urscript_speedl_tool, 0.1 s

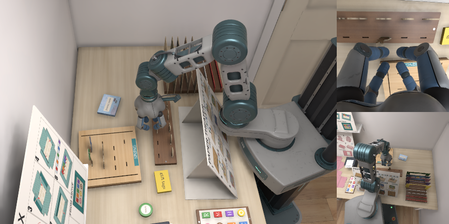R 12 1109 763, 7 100 0, -63 5 -77, 28, tips 0 -23 158, 23 0 158, 0 23 158, -24 0 158. Base. Camera 2017, 6 80 59, 100 -7 0

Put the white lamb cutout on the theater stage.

speedl(in_tool([0.051, -0.140, 0.028, 0.00, 0.00, 0.00]), a=5)
rq_move(210)
set_thumb([0.000, 0.000, 0.000])
set_index([0.000, 0.000, 0.000])
set_middle([0.000, 0.000, 0.000])
set_ring([0.000, 0.000, 0.000])
set_base([0.000, 0.000, 0.00])
